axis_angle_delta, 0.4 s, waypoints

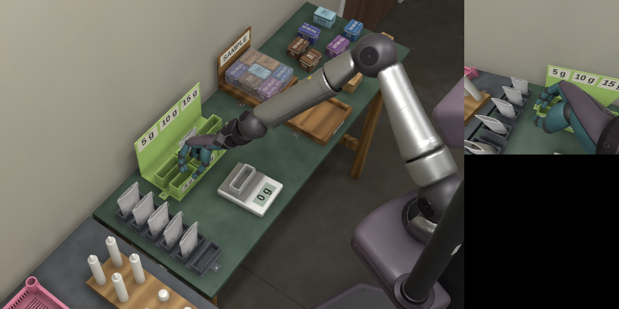R 539 402 155, -21 51 -84, 91 41 2, 21, tips 15 29 124, 24 65 125, 6 65 125, -10 40 65, -22 40 59. Base. Camera -320 757 1497, 51 -29 -81, -49 -87 0

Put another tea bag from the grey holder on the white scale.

position: -13.8 6.8 -2.2; rotation: 0.63 0.77 0.11 1.8; gripper: 2.1; thumb: 0.0 0.0 0.0; index: 0.0 0.1 0.0; middle: 0.0 0.0 0.0; ring: 0.0 0.0 0.1; little: 0.1 -0.1 0.1
base: 0.0 0.0 0.0
